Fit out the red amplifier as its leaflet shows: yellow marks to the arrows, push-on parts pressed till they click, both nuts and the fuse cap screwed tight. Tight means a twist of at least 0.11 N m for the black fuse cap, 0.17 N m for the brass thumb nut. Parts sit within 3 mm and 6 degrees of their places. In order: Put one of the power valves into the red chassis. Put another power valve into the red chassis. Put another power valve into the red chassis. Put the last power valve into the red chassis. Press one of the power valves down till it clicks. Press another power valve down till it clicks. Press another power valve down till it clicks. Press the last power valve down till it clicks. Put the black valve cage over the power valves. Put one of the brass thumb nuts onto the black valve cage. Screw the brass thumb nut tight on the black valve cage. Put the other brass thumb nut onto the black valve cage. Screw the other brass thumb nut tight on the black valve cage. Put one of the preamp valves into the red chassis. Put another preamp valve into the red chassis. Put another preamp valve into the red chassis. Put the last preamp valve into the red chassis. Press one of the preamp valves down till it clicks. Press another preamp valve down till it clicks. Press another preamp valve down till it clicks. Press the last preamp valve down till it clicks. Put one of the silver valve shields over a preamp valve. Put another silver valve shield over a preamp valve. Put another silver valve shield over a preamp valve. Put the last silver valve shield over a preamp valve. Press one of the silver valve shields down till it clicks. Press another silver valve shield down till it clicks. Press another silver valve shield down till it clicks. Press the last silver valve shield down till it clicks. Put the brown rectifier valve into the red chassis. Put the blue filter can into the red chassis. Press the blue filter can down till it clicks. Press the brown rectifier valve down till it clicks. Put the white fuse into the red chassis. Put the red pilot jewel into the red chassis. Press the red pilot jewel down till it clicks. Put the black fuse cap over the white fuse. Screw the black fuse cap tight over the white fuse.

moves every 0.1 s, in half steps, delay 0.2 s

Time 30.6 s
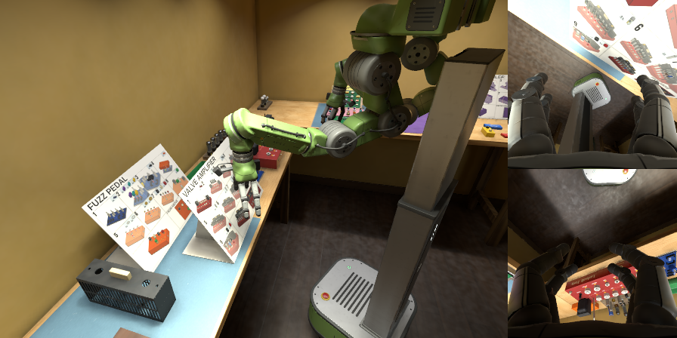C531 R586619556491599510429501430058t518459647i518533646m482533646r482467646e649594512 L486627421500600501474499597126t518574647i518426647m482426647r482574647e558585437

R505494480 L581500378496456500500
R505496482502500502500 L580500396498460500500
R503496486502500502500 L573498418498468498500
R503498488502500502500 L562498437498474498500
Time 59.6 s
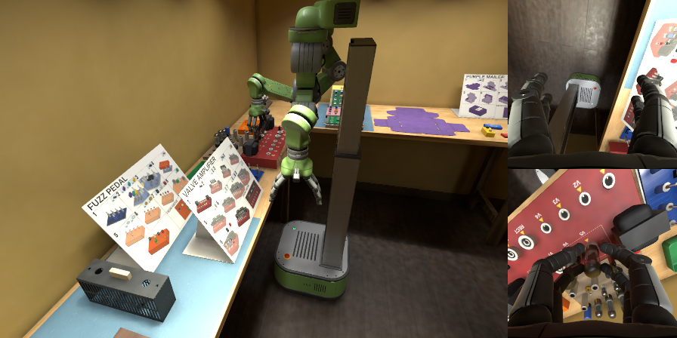C531 R497638587499600498426498433021t518482647i518519647m482520647r482480647e569598607 L525627421500600500402500518126t518574647i518426647m482426647r482574647e541585494

Rm500491496r500509496
Rm500492496r500508496
Rm500493497r500507497
Rm500494497r500506498
Rm500495498
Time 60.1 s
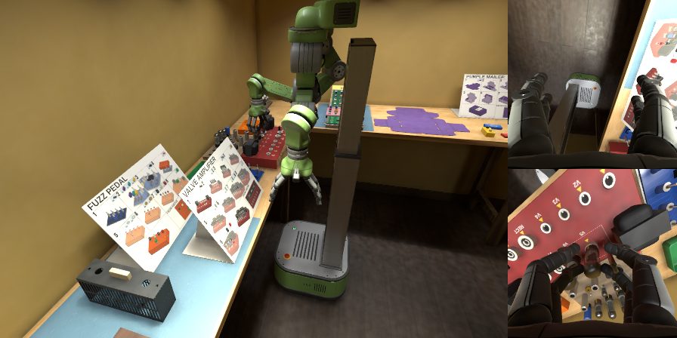C531 R497639587499600498426498433035t518475647i518525647m482520645r482479645e569598607 L525627421500600500402500518126t518574647i518426647m482426647r482574647e541585494

Rm500496499r500505499
Rm500496499r500504499
Rm500497500r500503500
Rm500498500r500502500
hold
Rm500499500r500501500
Rr500500501
Rm500500501
Rm500501500r500499501
Rm500501500
Rm500502500r500498500
Rm500503501r500498500
Rr500498500
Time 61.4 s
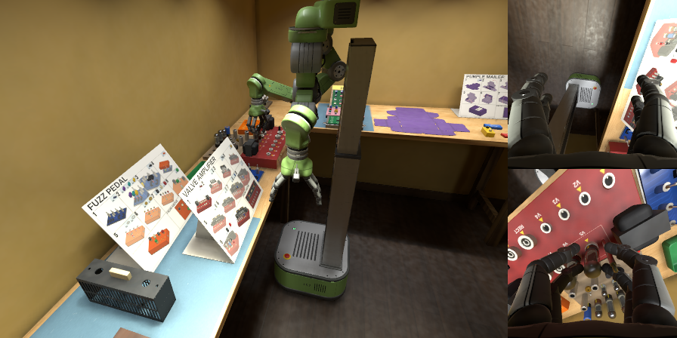C531 R497639587499600498426498433035t518475647i518526647m482523646r482477647e569598607 L525627421500600500402500518126t518574647i518426647m482426647r482574647e541585494

hold
Rr500499500
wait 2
R501484502t500502499i500497499m500496499r500503499
R501466502500498500500t500507498i500490497m500489497r500510497
R500452504498490501500t500502500i500496499m500496499r500504499
